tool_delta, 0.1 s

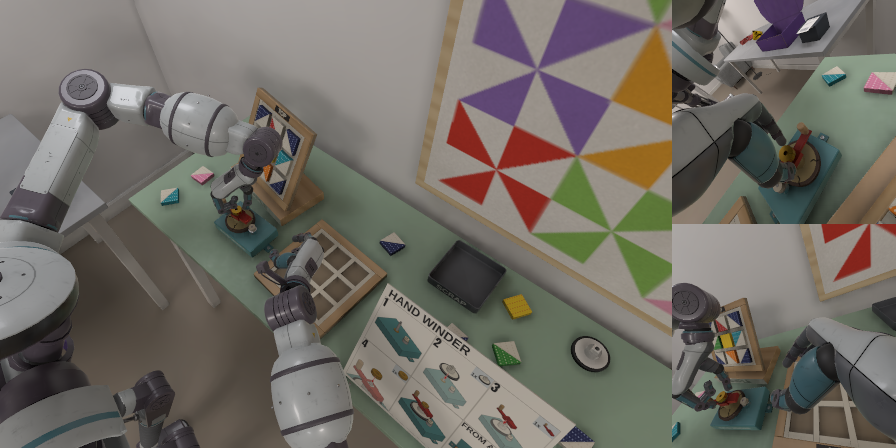R -145 922 587, -53 57 63, 77 0 64, 27, tips 22 25 153, 22 91 155, 9 55 93. L -314 993 769, 2 100 -1, 95 -1 32, 19, tips 22 -31 153, 22 -86 155, 9 -54 93. Base. Camera 1099, -2 81 58, 100 2 0

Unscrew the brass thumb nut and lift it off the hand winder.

R500500500500500500501t500500500i500501500m500500499 L500499501501502533495t500496500i501504500m500500500 B500500500
